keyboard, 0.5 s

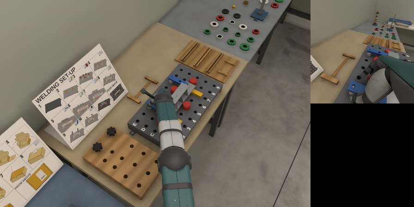R -11 1120 850, -48 85 20, 57 12 82, 30, tips 15 16 125, 15 78 125, 6 44 74. Base. Camera 2050, 0 80 60, 100 0 0

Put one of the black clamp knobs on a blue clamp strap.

> a66 r5 s60 k2 q15 l8 z6
